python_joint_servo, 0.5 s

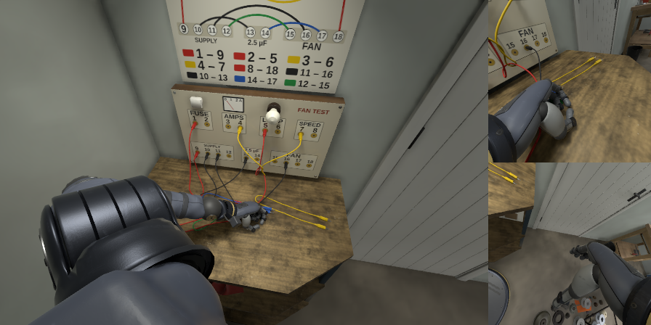R joints -9 4 -6 139 0 -101 1, 360 -193 160, -14 -6 -99, 98 10 -14, 96, tips 15 -12 123, 21 106 124, 4 106 125, -13 107 122, -28 104 102. L joints -19 57 -25 98 43 -4 37, 398 314 2, 17 -46 -87, -98 -8 -16, 0, tips 18 -37 107, 18 -57 109, 6 -43 74, -10 -40 67, -21 -39 60. Torso joints 815. Base. Head 49 46. Camera 102 61 728, 46 53 -72, 76 -65 0
right.servo_j([-0.162, 0.067, -0.107, 2.427, 0.001, -1.756, 0.010])
right.gripper.move(0.096)
right.move_thumb(0.015, -0.012, 0.123)
right.move_index(0.021, 0.106, 0.124)
right.move_middle(0.004, 0.106, 0.125)
right.move_ring(-0.013, 0.107, 0.122)
right.move_little(-0.028, 0.104, 0.102)
left.servo_j([-0.331, 0.992, -0.430, 1.703, 0.754, -0.062, 0.645])
left.gripper.move(0.000)
left.move_thumb(0.018, -0.037, 0.107)
left.move_index(0.018, -0.057, 0.109)
left.move_middle(0.006, -0.043, 0.074)
left.move_ring(-0.010, -0.040, 0.067)
left.move_little(-0.021, -0.039, 0.060)
torso.move(0.815)
base.move(0.000, 0.000, 0.000)
head.move(0.860, 0.799)

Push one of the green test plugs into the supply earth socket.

right.servo_j([-0.163, 0.067, -0.107, 2.428, 0.001, -1.756, 0.010])
left.servo_j([-0.161, 1.126, -0.687, 1.697, 0.835, -0.008, 0.676])
left.move_thumb(0.018, -0.037, 0.106)
left.move_index(0.019, -0.057, 0.108)
left.move_little(-0.021, -0.039, 0.059)
base.move(0.000, 0.000, -0.001)
head.move(0.857, 0.798)
